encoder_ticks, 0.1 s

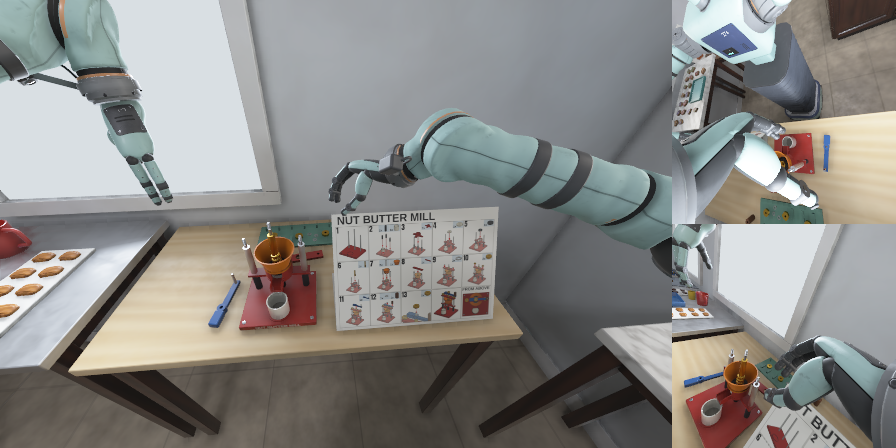R joints 92 54 -60 105 101 -58 70, 489 24 1189, -10 49 -86, 85 49 18, 26, tips 13 20 105, 20 59 105, 6 59 105. L joints 126 78 -100 79 -100 135 26, 458 348 1246, 28 32 -91, 60 68 42, 81, tips 13 9 103, 20 -87 105, 5 -89 105. Torso joints 273. Base. Head 4 32. Camera 131 8 1415, 79 6 -61, 7 -100 -1
3099,2661,1368,3246,3196,1392,2846,26,13,20,105,20,59,105,6,59,105,3482,2936,911,2943,905,3584,2342,81,13,9,103,20,-87,105,5,-89,105,273,0,0,2048,2092,2413

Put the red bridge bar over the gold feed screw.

3099,2660,1368,3243,3197,1392,2843,26,13,20,105,20,59,105,6,58,105,3481,2934,911,2941,905,3583,2342,81,12,10,103,20,-89,105,5,-89,105,273,-1,53,1968,2091,2413
